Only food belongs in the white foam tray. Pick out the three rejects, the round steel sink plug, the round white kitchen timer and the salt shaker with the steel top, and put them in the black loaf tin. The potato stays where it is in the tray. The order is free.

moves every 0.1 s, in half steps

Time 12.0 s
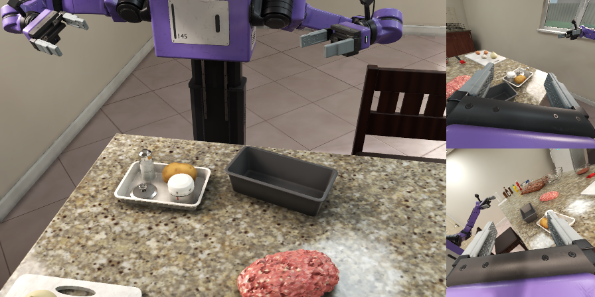C535 R400598514585507447449537423094e346607625 L551599496409507459460511591094e609627596

hold
Le498508498
Le495518493
Le490530487
Le488536485
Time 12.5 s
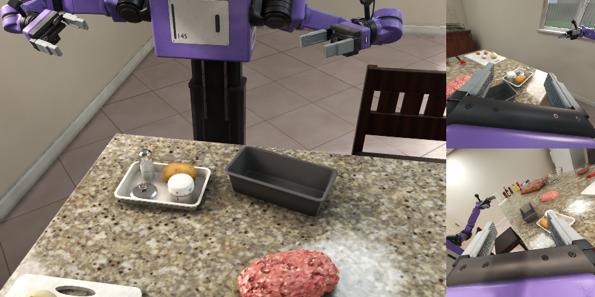C535 R400598514585507447449537423094e346607625 L551599496409507459460512591094e608629595

Le485538482
L489506493502498500500e487532481
L478516483504496497500e492520483
L451532464507490495500e500496482
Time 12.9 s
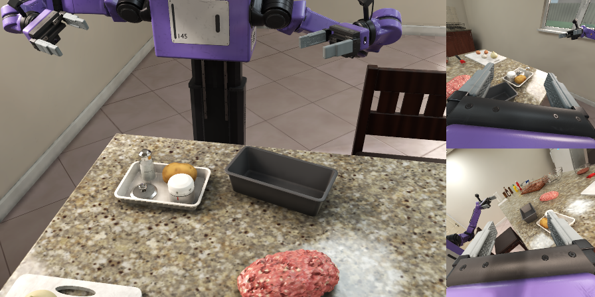C535 R400598514585507447449537423094e346607625 L550600496409507459460511591094e606634592

L428546447511486490500e509474477
L407558438517480488500
L396564433518476485500
L390564434522470483500
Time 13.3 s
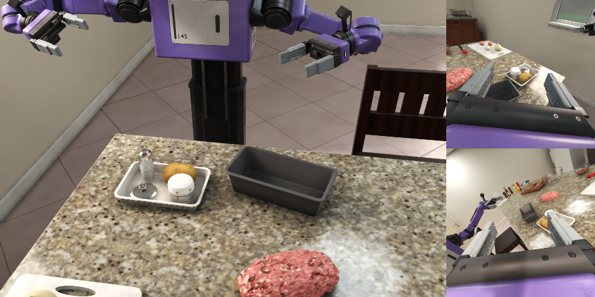C535 R400598513585507447449537423094e346607625 L536608486414517451452506587094e608628587

L389564436524468481500
L407550454520474485500
L432534471513482490500
L457520483507488495500
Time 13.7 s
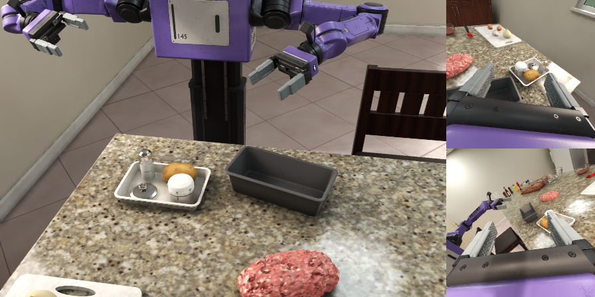C535 R400598513585507447449537423094e346607625 L520617477424530442440501580094e609610578

L470514490505490495500
L461512495505494495500e486448470
L447514499508498497500e479406464
L466512490507494495500e471364476
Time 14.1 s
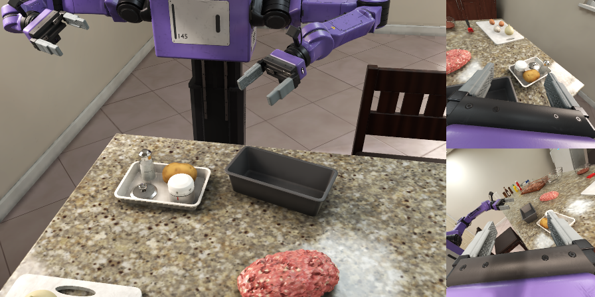C535 R401597514585507447449537423094e346607625 L513620476427534441437500577094e608601572

L488510485507488493500e462356485
L500510482505484493489e456372490
L480514485509484493500
L455522484513482490500
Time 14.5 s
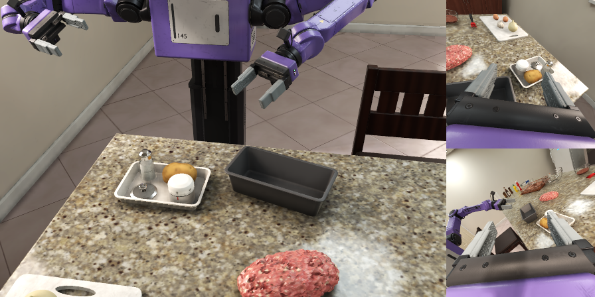C535 R400598514585507447449537423094e346607625 L511622473433539437432499573083e601579569

L437528480516480486500
L418534475520474483500
L405540470524470481500
L399552465527466478500
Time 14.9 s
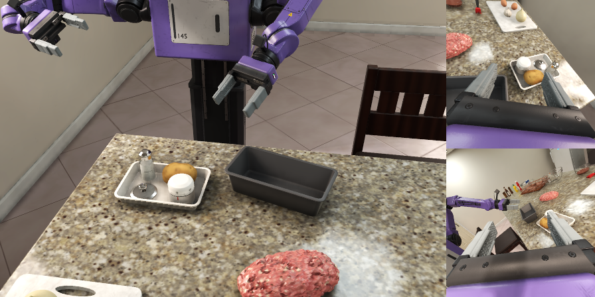C535 R400598513585507447449537423094e346607625 L499627469445551434422497563083e570551562

L396562459527464478500
L401574455526466480500
L411580453522472483500
L432572459517480488500
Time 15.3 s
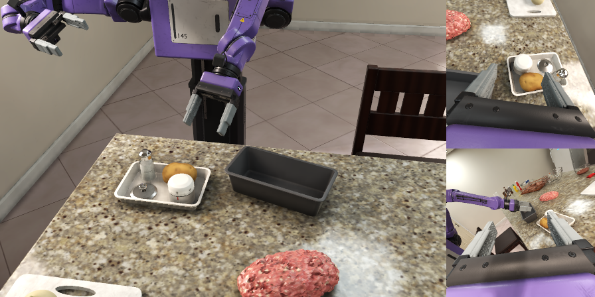C535 R400598514585507447449537423094e346607625 L483638462465566434411499546083e532547555

L455558468511488492500
L479536481505494495500
L493518491
hold
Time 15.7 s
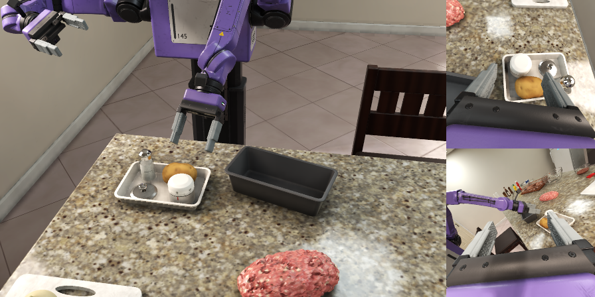C535 R400598513585507447449537423094e346607625 L477646458471571435409500541083e519553552

hold
hold
hold
L497514492
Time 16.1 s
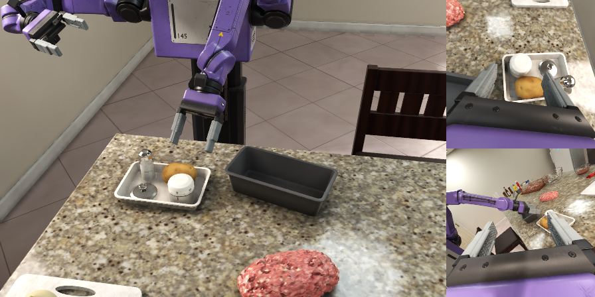C535 R400598514585507447449537423094e346607625 L476646458471571435409500541083e519553552

L490528485
L482552470
L474570457
L473578451500498500500
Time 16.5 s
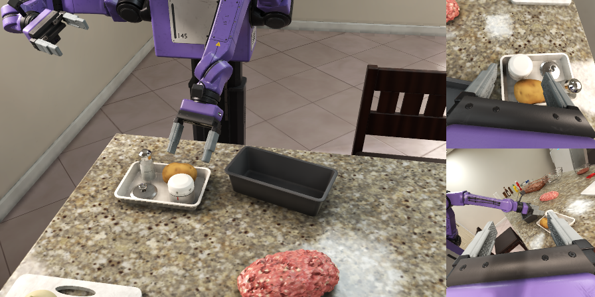C535 R400597514585507447449537423094e346607625 L474653454471571436409500541083e516559547

L475576451
L480562458
L486550468
L491534479
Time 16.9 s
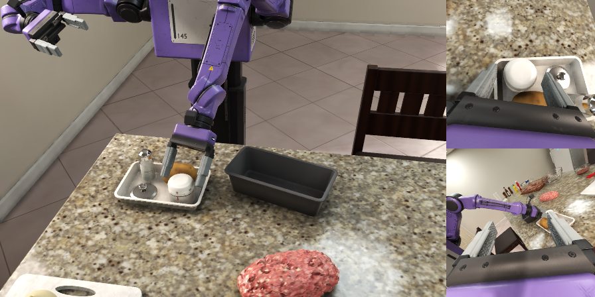C535 R400598513585507447449537423094e346607625 L470664446472571436409500541083e512570540

L494522487
L497512492
L497506494500500500460
L500504498500500500460
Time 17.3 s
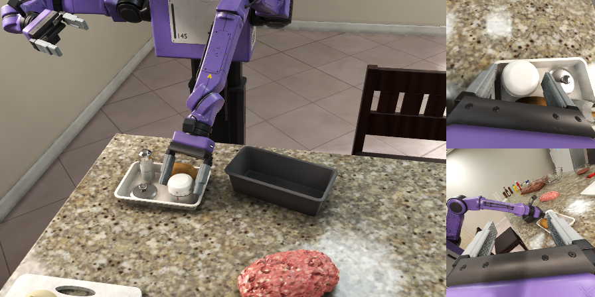C535 R400598513585507447449537423094e346607625 L469667444471571435409500541081e511573538

L500500500500500500460
L502498502500500500490
L502498502500500500490
L500498500500500500490
L500498500
hold
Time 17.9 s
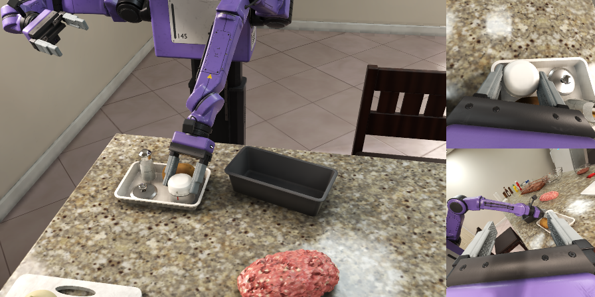C535 R400598513585507447449537423094e346607625 L469667444471571436409500541061e511573538

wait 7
L502486502
L502472502
L502444502
L504424501
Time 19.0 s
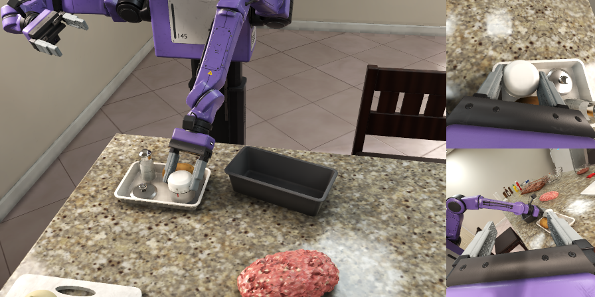C535 R400598513585507447449537423094e346607625 L470665444471571436409500541061e512571539

L519402504e517442534
L541396505e529436537
L576410508e555434531
L606432508e584442521
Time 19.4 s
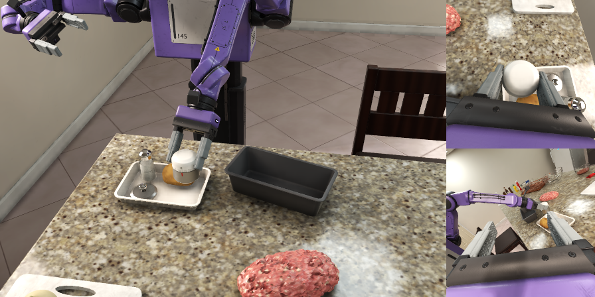C535 R400598513585507447449537423094e346607625 L475648445472571435409500540061e516561545

L628458509e606454510
L638476510e620466508
L643488511e622476508
L641494512
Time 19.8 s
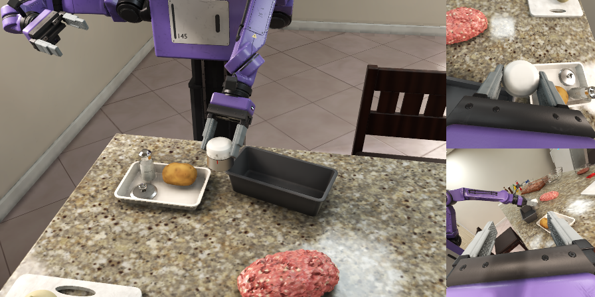C535 R400598513585507447449537423094e346607625 L494642446471571435409500541061e535554546

L641496512500498500500
L639500512
L631508511
L616514511
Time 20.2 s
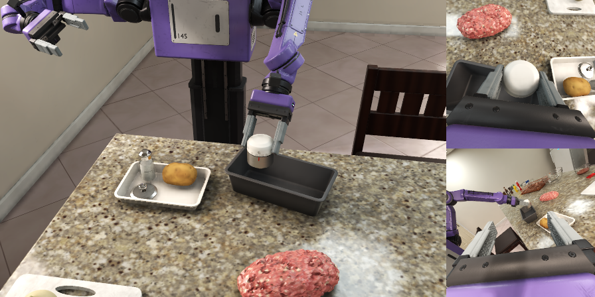C535 R400598513585507447449537423094e346607625 L520642448472571435408500540061e554553549

L588520507
L557522505
L527516503
hold
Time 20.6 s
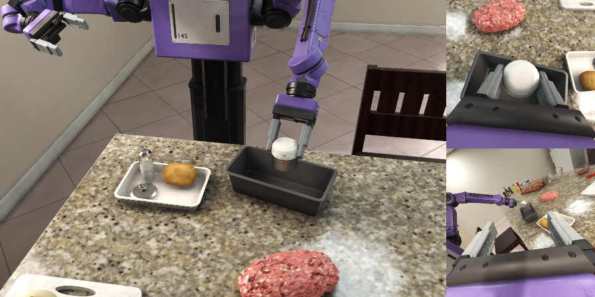C535 R400598513585507447449537423094e346607625 L532645449472571435408500540061e563556550

hold
hold
hold
hold
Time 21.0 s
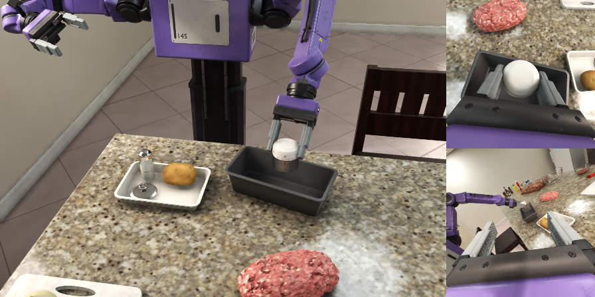C535 R400598513585507447449537423094e346607625 L532645449472571435408500540061e564556550

L502512500
L502526498
L502552498
L502570498
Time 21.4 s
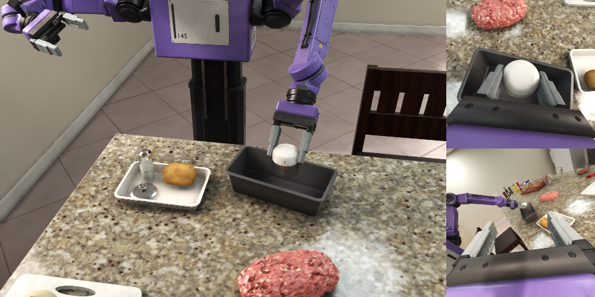C535 R400598514585507447449537423094e346607625 L532651448472571435408500540061e565559548

L502578500
L502574500
L502562502
L500550502
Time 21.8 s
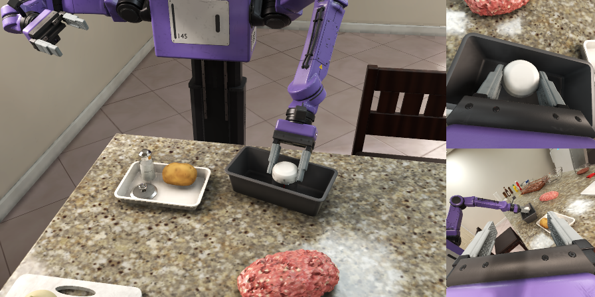C535 R400598513585507447449537423094e346607625 L532663448472571435408500540061e569567543

L498534502
L500522502
L500512502
L500506500500498502510
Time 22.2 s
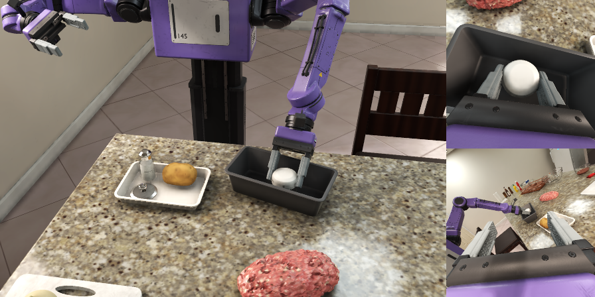C535 R400598513585507447449537423094e346607625 L532667448472571435408500540066e571571541

L500504502500498502509
hold
L500502500500500500500
hold
hold
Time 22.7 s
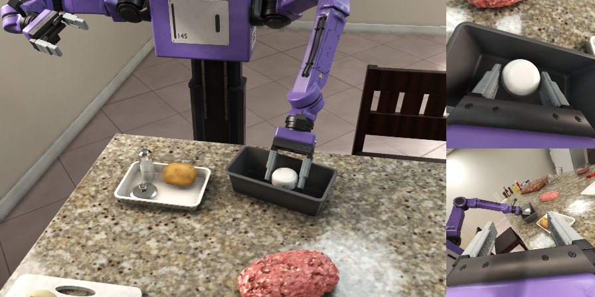C535 R400598513585507447449537423094e346607625 L532667448472570435408499539070e571571541

hold
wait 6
L500486500
L500466500
L496432503
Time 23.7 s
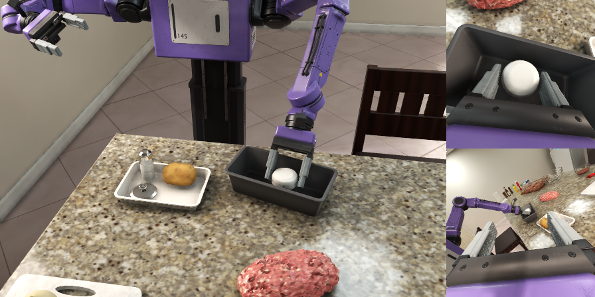C535 R400598513585507447449537423094e346607625 L532666448472571435408500539070e570570542

L485408506500502500500
L450410517500508500500
L413428530500512498500
L382454540500518498500
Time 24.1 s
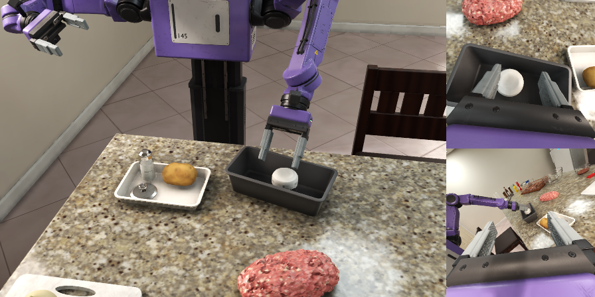C535 R400597514585507447449537423094e346607625 L526652450470570436409499542070e564560547

L368468542500518498500
L365478544500520500500
L365478544500520500492
L365482546500520500500
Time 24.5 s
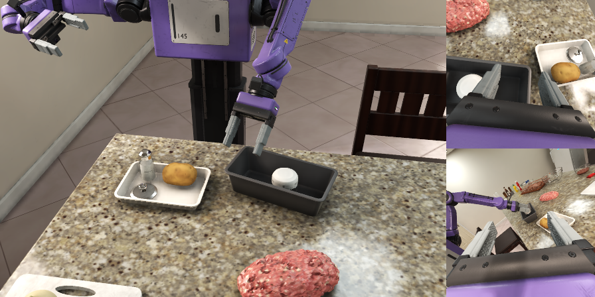C535 R400598513585507447449537423094e346607625 L504647458464570439414500552062e553554548

L365482546500520500500
L363486546502520500500
L363488546500520500500
L365490544500520500500
